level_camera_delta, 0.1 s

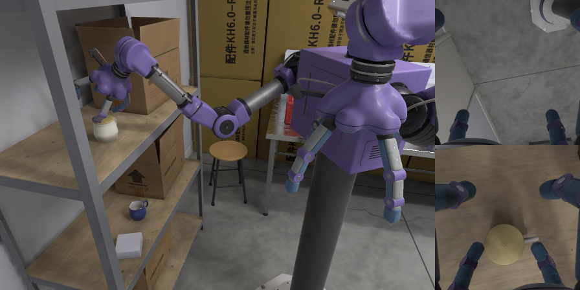R -433 367 969, -65 70 29, 74 50 45, 116, tips 0 -67 179, 68 0 179, 0 68 179, -68 0 179. L 237 307 441, 0 100 0, -31 0 95, 195, tips 0 110 179, 110 0 179, 0 -110 179, -110 0 179. Camera 1001, 0 49 87, 100 0 0

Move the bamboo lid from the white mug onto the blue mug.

R494518499501507501501t500500500i500500500m500500500r500500500 L500500500500500500500
